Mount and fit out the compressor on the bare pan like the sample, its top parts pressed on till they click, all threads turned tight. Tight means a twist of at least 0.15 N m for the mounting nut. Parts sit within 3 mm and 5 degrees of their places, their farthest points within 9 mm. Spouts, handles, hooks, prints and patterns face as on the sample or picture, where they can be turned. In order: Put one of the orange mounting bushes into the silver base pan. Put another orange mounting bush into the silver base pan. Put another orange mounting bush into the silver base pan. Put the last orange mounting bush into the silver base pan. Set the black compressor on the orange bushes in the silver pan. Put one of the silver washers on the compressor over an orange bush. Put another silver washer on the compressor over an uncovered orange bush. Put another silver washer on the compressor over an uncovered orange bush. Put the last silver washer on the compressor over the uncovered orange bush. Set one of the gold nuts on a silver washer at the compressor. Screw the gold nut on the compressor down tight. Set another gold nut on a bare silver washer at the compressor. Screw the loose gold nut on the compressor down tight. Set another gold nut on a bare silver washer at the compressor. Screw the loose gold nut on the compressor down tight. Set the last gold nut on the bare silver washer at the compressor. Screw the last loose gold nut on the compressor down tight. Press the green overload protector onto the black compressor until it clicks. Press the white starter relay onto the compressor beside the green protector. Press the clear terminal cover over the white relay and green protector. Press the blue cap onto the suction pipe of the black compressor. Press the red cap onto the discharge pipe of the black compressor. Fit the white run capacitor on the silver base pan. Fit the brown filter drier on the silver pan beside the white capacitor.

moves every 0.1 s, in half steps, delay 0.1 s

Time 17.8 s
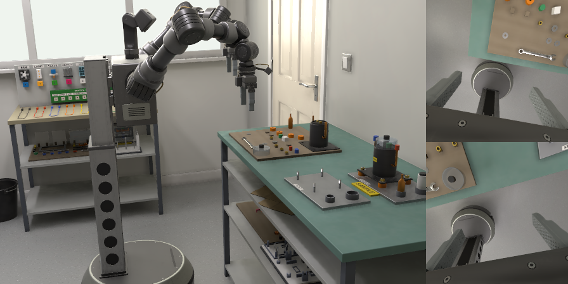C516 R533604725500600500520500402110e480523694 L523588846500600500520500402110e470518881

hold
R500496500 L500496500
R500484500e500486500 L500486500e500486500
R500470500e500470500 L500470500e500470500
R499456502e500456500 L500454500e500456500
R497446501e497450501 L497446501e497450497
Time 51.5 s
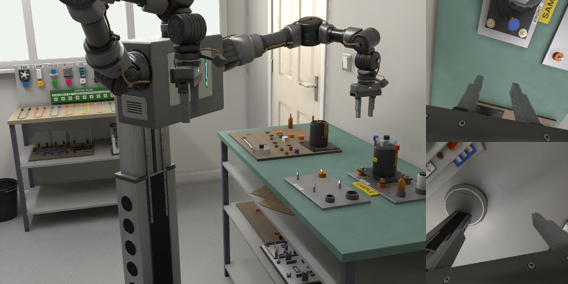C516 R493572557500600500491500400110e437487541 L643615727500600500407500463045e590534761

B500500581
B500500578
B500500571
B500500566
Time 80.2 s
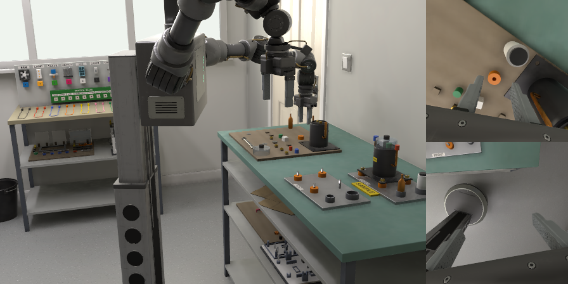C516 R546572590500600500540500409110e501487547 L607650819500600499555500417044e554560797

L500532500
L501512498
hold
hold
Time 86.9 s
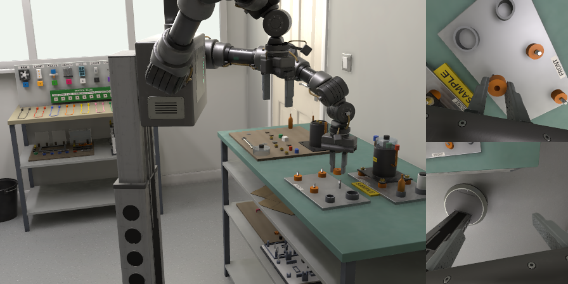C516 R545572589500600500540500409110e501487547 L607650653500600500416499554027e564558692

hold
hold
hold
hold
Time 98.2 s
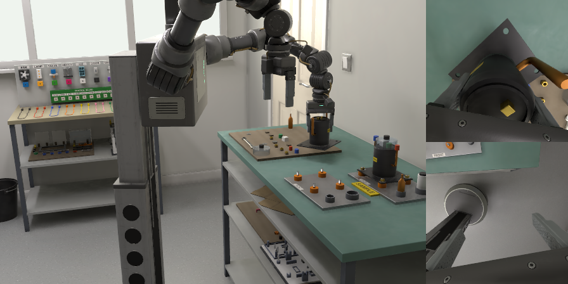C516 R546572590500600500540500409110e501487547 L610638750500600500401500511082e565540780

L487488444500540500500e513488471
L486490446500540500500e511486470
L486488446498540499500e512486468
L487488444498540499500e512486466
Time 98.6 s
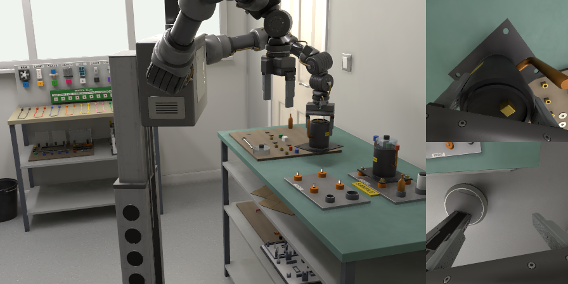C516 R546572590500600500540500409110e500487547 L608638739500600500407500538082e567539774

L486488446500540500500
L487488444501540498500
L487488444501540498500
L487488444500540500500
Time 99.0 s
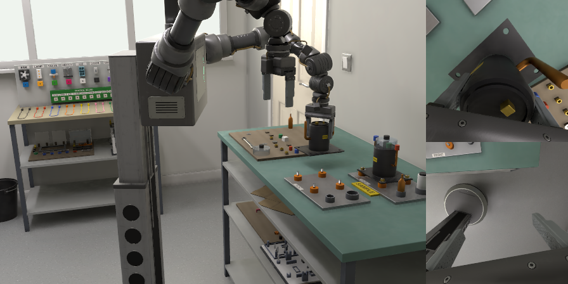C516 R546572590500600500540500409110e501487547 L606638728500600500422500562082e570537767

L486488446499540502500
L486488446498540499500
L486488446498540499500
L486490446500540500500
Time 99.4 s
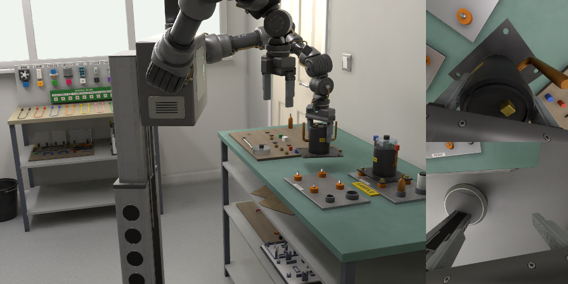C516 R546572590500600500540500409110e501487547 L604638717500600500443500582082e572536759

L487488444500540500500e508486451
L486490446501540498500e506488455
L486488446501542498500e505488452
L485490448500540500500e504490454
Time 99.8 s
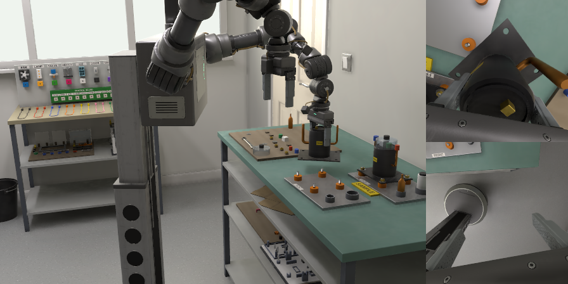C516 R546572590500600500540500409110e501487547 L601638706500600500468500595082e573535750

L486488446498540499500e503490451
L486488446498540499500e504500456
L486488446500540500500e504508460
L486488446500540500500e503506458
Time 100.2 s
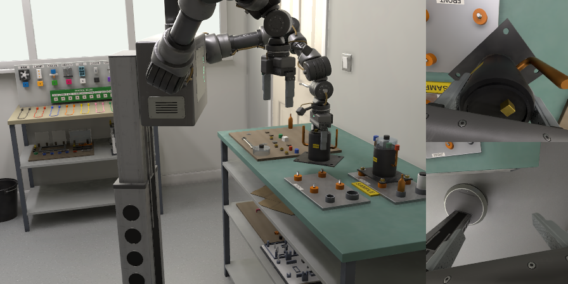C516 R546572590500600500540500409110e501487547 L599637695500600500496500600082e574535741

L486490446498540499500e501498452
L487490444498540499500e498492449
L486488446500540500500e497492446
L486488446500540500500e495490446
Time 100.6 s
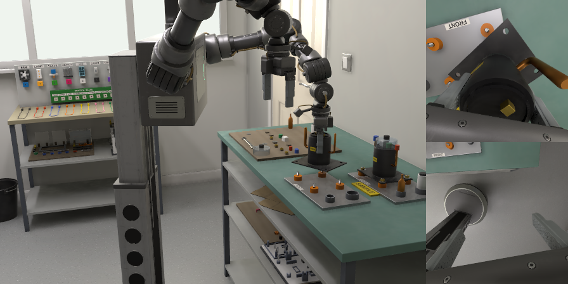C516 R546572590500600500540500409110e501487547 L597638684500600500524500597082e574535732

L486488446498540499500e494490447
L488490447499540497500e492492447
L487488449499538497500e491490450
L487490455500536500500e491494455
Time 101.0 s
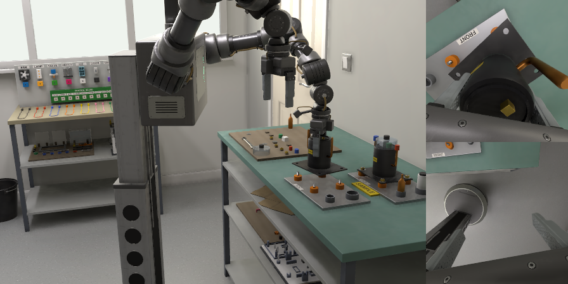C516 R546572590500600500540500409110e501487547 L595637673500600500551500586082e573534721

L490500467500524500500e494504467
L493510482500514500500e498512475
L496508494500506500500e499510487
L500496500e499500493
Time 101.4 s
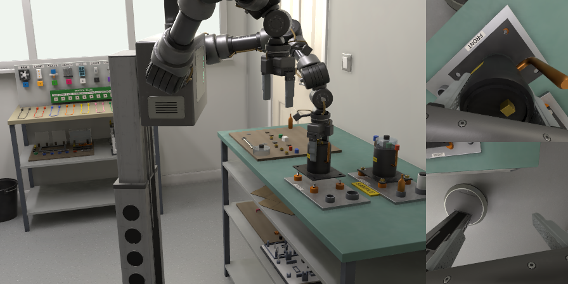C516 R546572589500600500540500409110e501487547 L593640669500600500561500579082e572536716

Le499496497
hold
hold
hold
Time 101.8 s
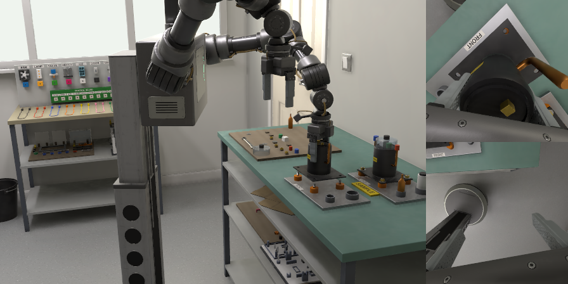C516 R546572589500600500540500409110e501487547 L594640669500600500561500579082e572536716

L497490501
L497490503
hold
L496488500
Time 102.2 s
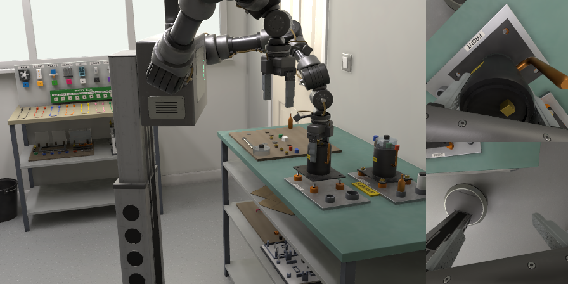C516 R546572590500600500540500409110e501487547 L593640669500600500561500579082e572536717

hold
hold
hold
L499492502
L499496502e499498497
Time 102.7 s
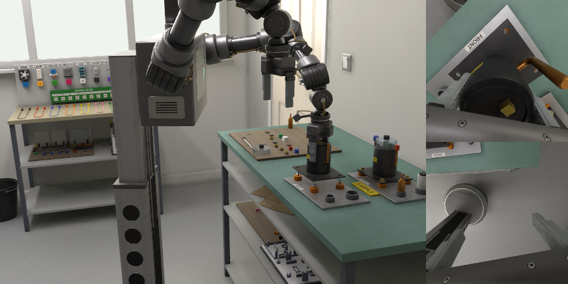C516 R546572589500600500540500409110e501487547 L593640669500600500561500579082e572536717

L497500501e500502496
L496502498e500504496
L498502499e501506498
L497502501e500504496
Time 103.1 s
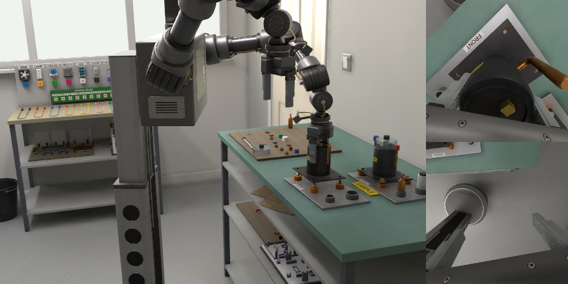C516 R546572590500600500540500409110e501487547 L593642669500600500561500579082e572538716

L497500501e500502496
L497500501e500504496
L497502501e501508498
L497502501e501510498
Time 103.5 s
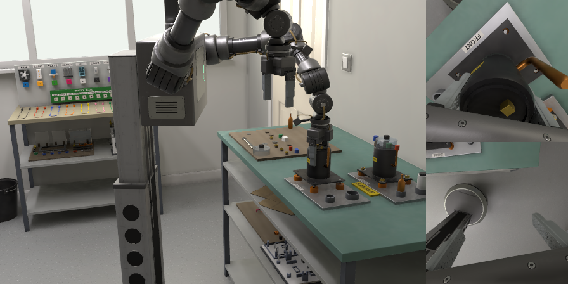C516 R546572589500600500540500409110e501487547 L593644669500600500561500579082e572540716

L497500501
L497500501
L498502499e502516501
L498502499e502516501
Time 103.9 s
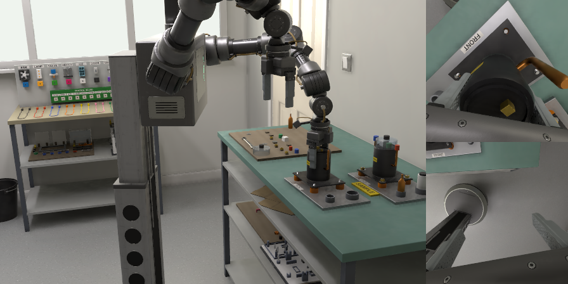C516 R546572589500600500540500409110e501487547 L593647669500600500561500579082e573543716

L497502501e501504503
L497506503
L498490499
L497490501
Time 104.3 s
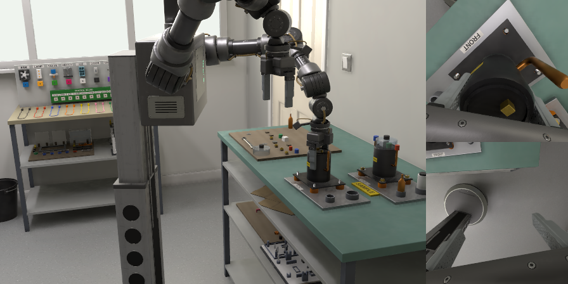C516 R545572589500600500540500409110e501487547 L593647669500600500561500579082e573543716

hold
hold
hold
hold
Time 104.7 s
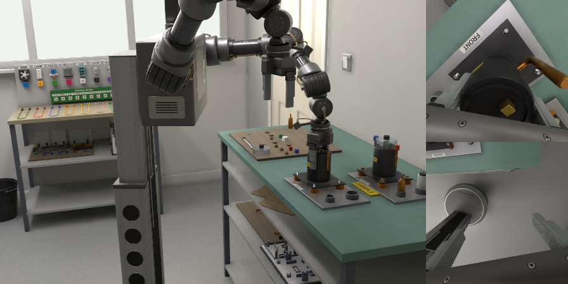C516 R546572590500600500540500409110e501487547 L593647669500600500561500579082e573543716

L497500501500500500512
hold
hold
hold
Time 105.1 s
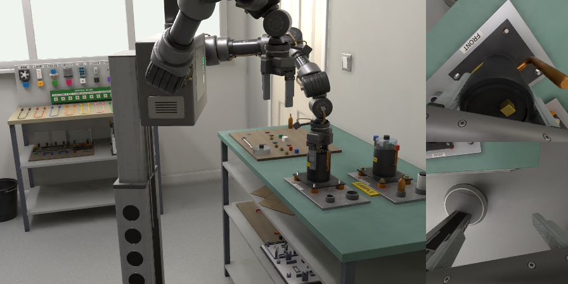C516 R545572589500600500540500409110e501487547 L593647669500600500561500579082e573543716

L499498502
L500478500
L500452500
L499422502
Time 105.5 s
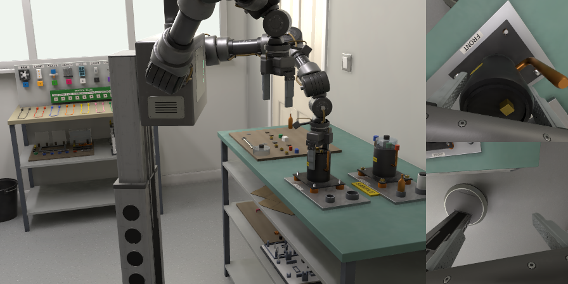C516 R545572590500600500540500409110e501487547 L593645669500600500561500579094e573540717

L501406509500502500460
L502416540500506500460
L504442576500512500460
L508468603499514502460
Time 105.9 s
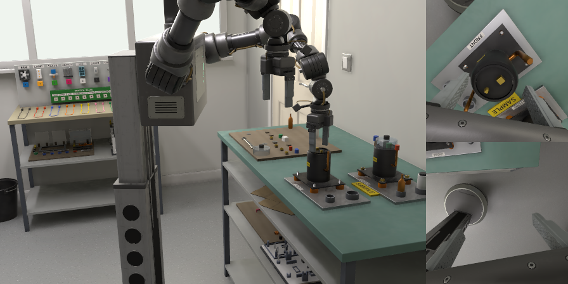C516 R545572589500600500540500409110e501487547 L593628674501600500563500578074e572528726

L510480613499516502472
L509496615500516500500
L507510610500516500500
L506536598502514501500
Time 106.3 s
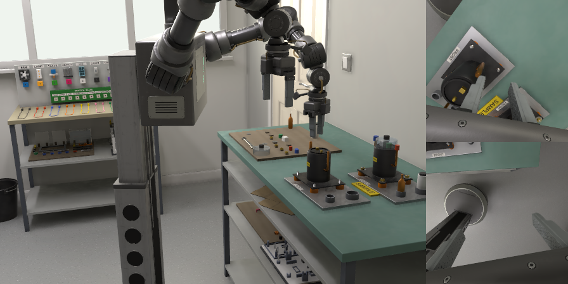C516 R545572590500600500540500409110e501487547 L595625696500600499571500570039e571525747

L506560587502512501500e502546571
L507576581500512500500e504562563
L506578577500510500500e499572567
L506568568500508500500e496562555
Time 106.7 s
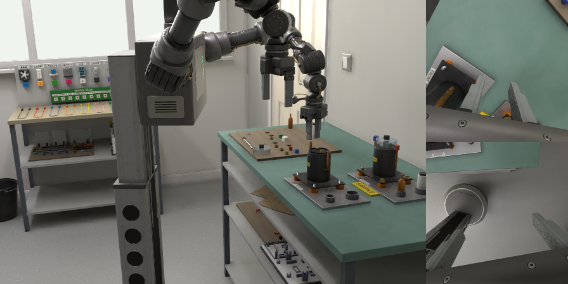C516 R545572589500600500540500409110e501487547 L597637713500600500577500563039e571535760

L503552554500508500500
L502530531
L500512511
hold
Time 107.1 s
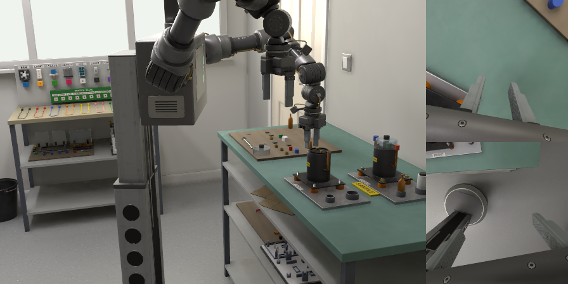C516 R545572590500600500540500409110e501487547 L597647723500600500580500560039e571542766

hold
hold
hold
hold
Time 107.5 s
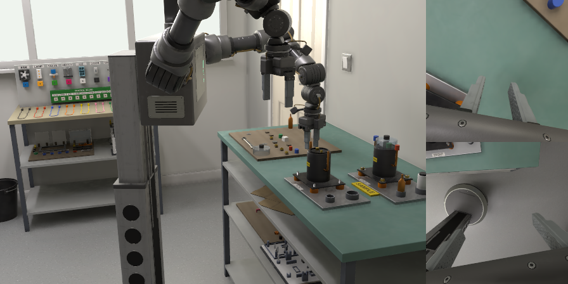C516 R545572590500600500540500409110e501487547 L597647723500600500580500560039e571541765

hold
L503500499
hold
L500500500
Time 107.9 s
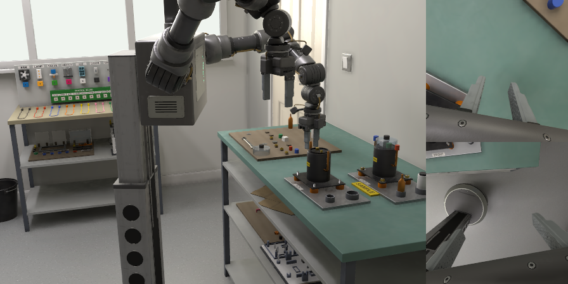C516 R545572589500600500540500409110e501487547 L597647723500600500580500560039e571542765

hold
hold
B500500504
B500500517
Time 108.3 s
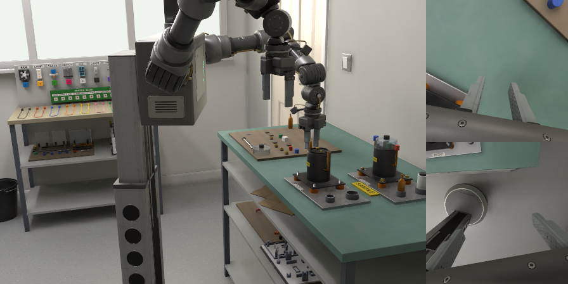C516 R545572590500600500541500409110e501487547 L597647723500600500580500560039e571541766

B500500536
R502498505 L500502504 B500500551
R503498508 L501502509 B500500558
B500500553
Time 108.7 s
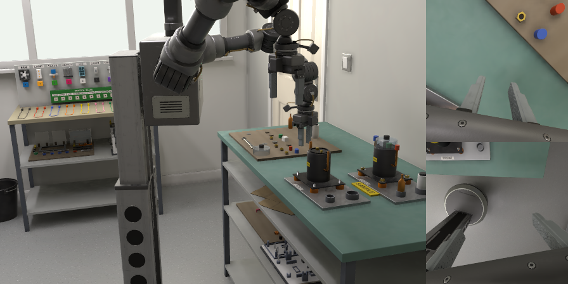C516 R556572602500600500552500415110e517487554 L590647741500600500571500570039e558542780

B500500541
B500500522
L499496491
R498502490 L501498492
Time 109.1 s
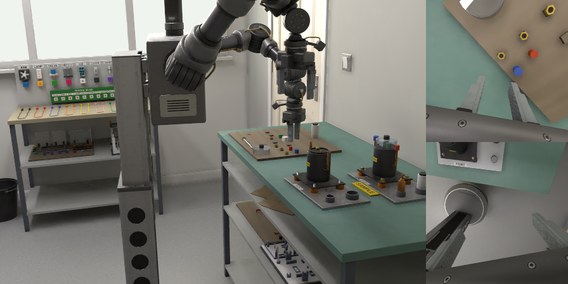C516 R561572611500600500559500419110e527487559 L584647752500600499566500575039e549542788

hold
hold
L499500502
hold
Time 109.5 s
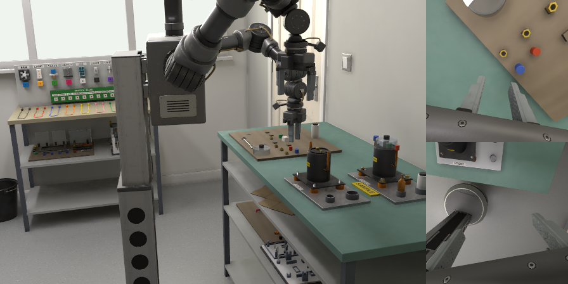C516 R561572610500600500559500419110e526487559 L584647751500600500566500575039e549542787

hold
hold
L486502518500504500500
L472506540500508500500e475510544
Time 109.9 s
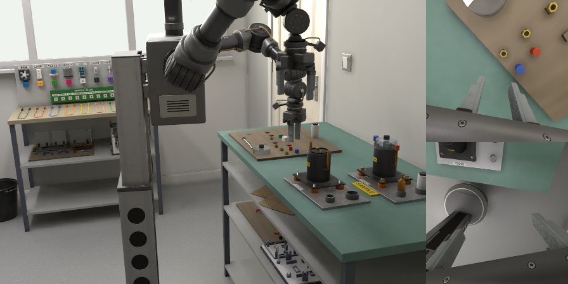C516 R561572609500600500558500419110e526487559 L584647751500600500567500575039e549541788

L457510564500512500500e458516567
L449512578500514500500e448516576
L441512586500516500500e436524584
L439514587500516500500
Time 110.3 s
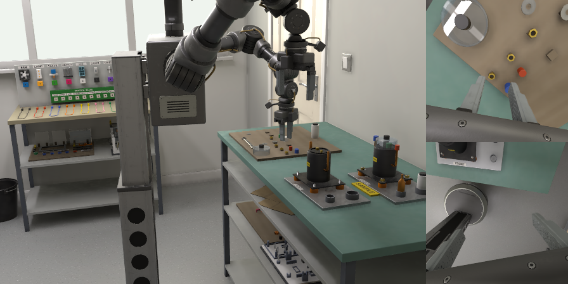C516 R561572610500600500559500419110e526487559 L574649766500600500573500568039e539545803

L440514585500516500500e426522577
L441514588500516500500e422522571
L445514583500516500500
L448514576500514500500
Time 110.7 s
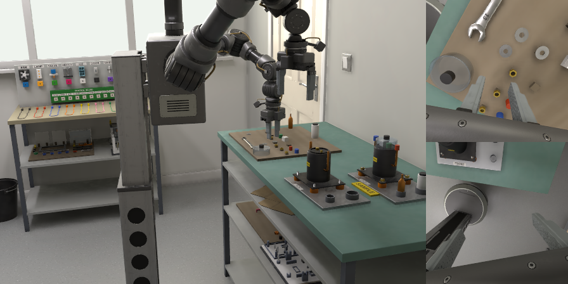C516 R561572610500600500559500419110e527487559 L562652783500600500580500559039e523549817

L465520550502510501500
L482524527
L496518509
L499508502500500500500
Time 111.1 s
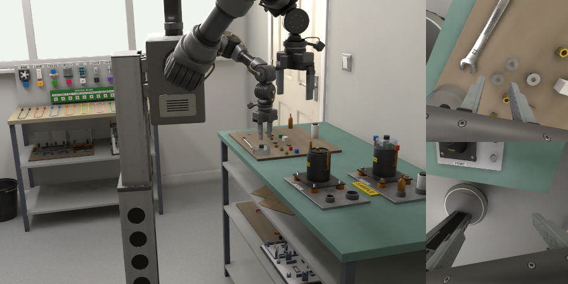C516 R561572610500600500558500419110e527487559 L557656791500600500583500556039e518551821

hold
hold
hold
L501500498
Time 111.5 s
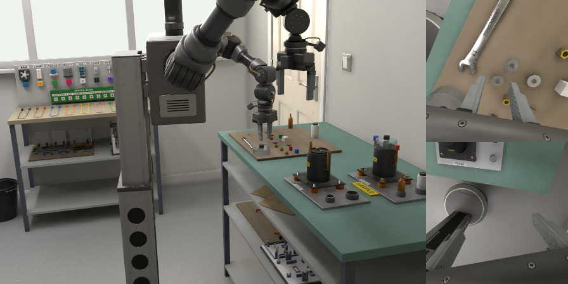C516 R561572610500600500559500419110e527487559 L557656791500600500583500556039e518551821

L503504497
L503510497
L503512497
L503510497
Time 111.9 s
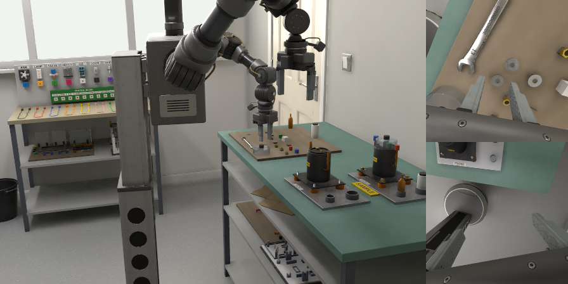C516 R561572610500600500559500419110e527487559 L558658790500600500583500556039e519552820

L503510497
L503510499
L503510497
L503510497
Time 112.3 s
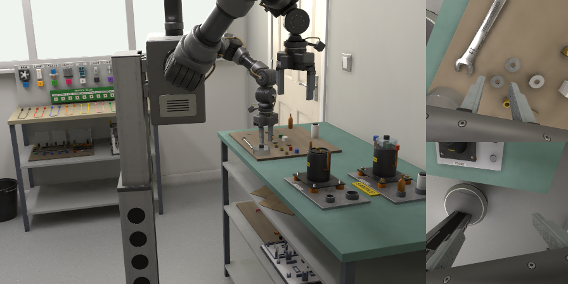C516 R561572610500600500559500419110e527487559 L558660790500600500583500556039e520554820

L503510497
L502510496
L501510498
L501512498
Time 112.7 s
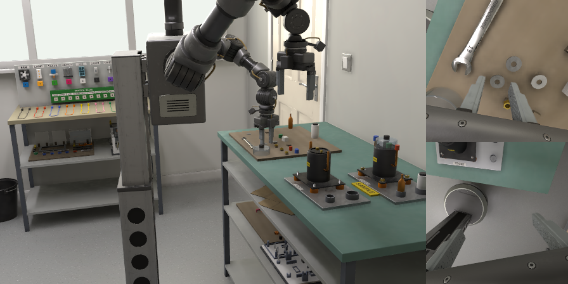C516 R561572610500600500559500419110e527487559 L559662789500600500583500556039e521555819

L500512500
L500510500
L500510500
L500510500e497512501
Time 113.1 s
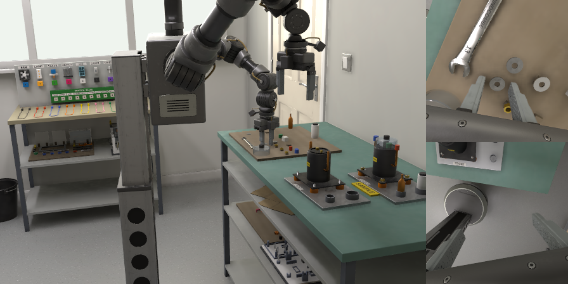C516 R561572610500600500559500419110e527487559 L559664789500600500583500556039e521556818

L500512500e495518502
L500500500e500498500
hold
hold
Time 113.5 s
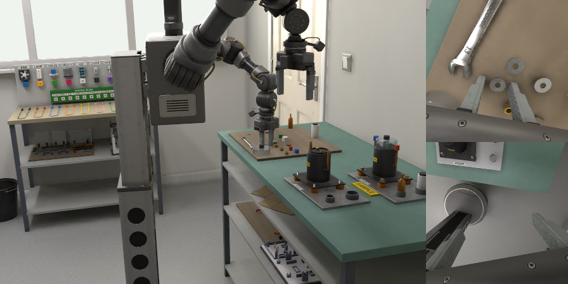C516 R561572610500600500559500419110e527486559 L559664789500600500583500555039e521556818

hold
hold
hold
L500500500500500500480
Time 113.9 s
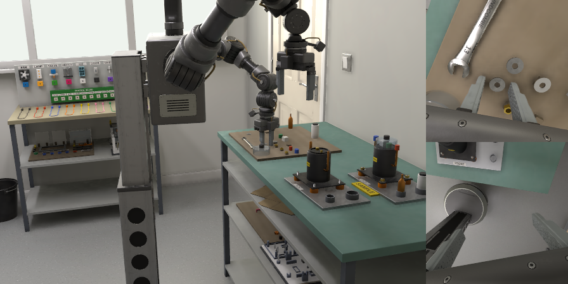C516 R561572610500600500559500419110e527486559 L559664789500600500583500556039e521556818

hold
hold
hold
hold
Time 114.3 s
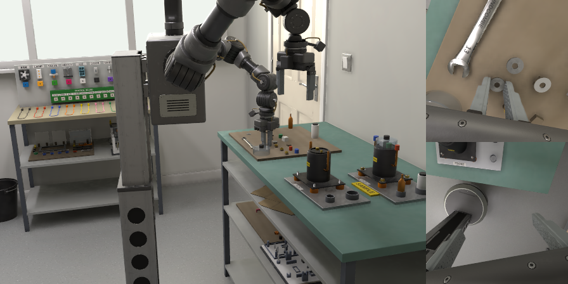C516 R561572610500600500558500419110e527486559 L559664789500600500583500556022e521556818

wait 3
L500494500
L500490500
hold
hold
